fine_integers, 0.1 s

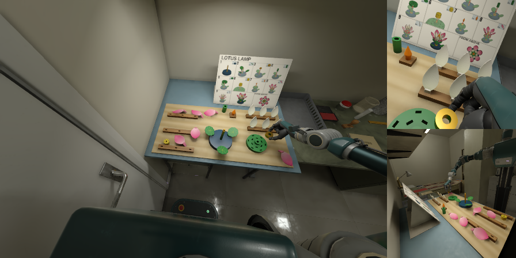R 498 -359 96, 3 36 -93, 100 -8 0, 15, tips 15 27 124, 15 69 125, 7 45 63, -10 43 56, -22 42 51. Base. Head 7 58. Camera 121 2 683, 53 6 -85, 11 -99 0
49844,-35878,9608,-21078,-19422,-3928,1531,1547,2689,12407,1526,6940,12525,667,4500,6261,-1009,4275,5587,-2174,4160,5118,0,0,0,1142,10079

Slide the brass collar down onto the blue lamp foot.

49399,-29908,11885,-19321,-20920,-3619,43,1718,4524,11879,1766,5024,12014,670,4448,6292,-1017,4278,5579,-2117,4110,5151,11,1,1,1142,10079
